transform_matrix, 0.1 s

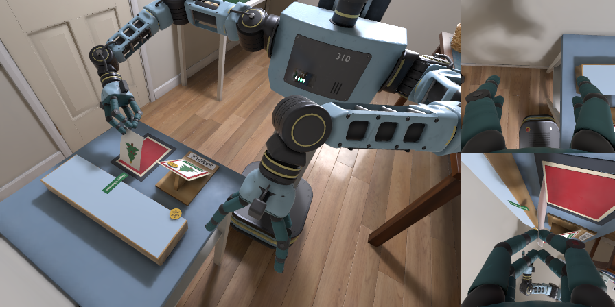R 450 -439 123, 50 72 -48, -83 24 -51, 0, tips 19 -6 131, 19 7 130, -19 6 130, -19 -6 130. L 611 4 202, 45 -2 -89, -4 -100 0, 112, tips 19 66 131, 19 -66 131, -19 -66 131, -19 67 131. Base. Camera 784 18 605, -62 -24 -75, -45 89 9
right matrix: 0.250 -0.829 0.499 0.450 -0.652 0.237 0.720 -0.439 -0.716 -0.506 -0.481 0.123; gripper: 0.000; thumb: 0.019 -0.006 0.131; index: 0.019 0.007 0.130; middle: -0.019 0.006 0.130; ring: -0.019 -0.006 0.130
left matrix: 0.890 -0.038 0.455 0.611 -0.032 -0.999 -0.020 0.004 0.455 0.003 -0.890 0.202; gripper: 0.112; thumb: 0.019 0.066 0.131; index: 0.019 -0.066 0.131; middle: -0.019 -0.066 0.131; ring: -0.019 0.067 0.131
base: 0.000 0.000 0.000

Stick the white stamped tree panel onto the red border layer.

right matrix: 0.267 -0.823 0.501 0.436 -0.654 0.227 0.722 -0.439 -0.708 -0.521 -0.477 0.109; thumb: 0.019 -0.003 0.129; index: 0.019 0.003 0.128; middle: -0.019 0.003 0.128; ring: -0.019 -0.003 0.128
left matrix: 0.890 -0.038 0.455 0.611 -0.032 -0.999 -0.021 0.004 0.455 0.004 -0.890 0.202; thumb: 0.019 0.067 0.131
base: 0.000 0.000 -0.001
